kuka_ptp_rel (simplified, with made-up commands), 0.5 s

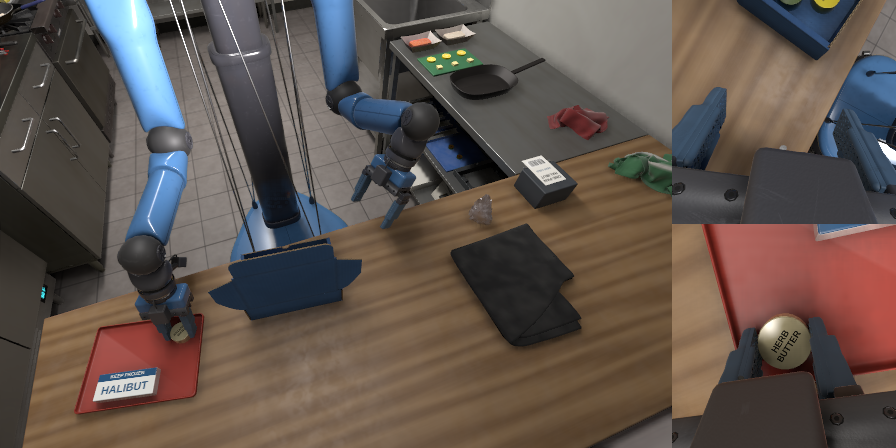R joints 13 8 87 0 -77 0, 549 -325 803, 32 -8 -94, -23 -97 0, 42. L joints 10 4 113 33 -109 -69, 473 171 931, 16 -49 -86, -95 -31 0, 94. Torso joints 709. Base. Camera 920 -63 1553, -57 18 -80, 34 94 -3

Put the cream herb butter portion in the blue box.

R: PTP_REL {A1 -0.20, A2 -0.40, A3 5.44, A4 -0.07, A5 -5.01, A6 0.19}
R: GRIP(40.3)
L: PTP_REL {A1 0.05, A2 -0.06, A3 0.09, A4 0.03, A5 -0.02, A6 -0.03}
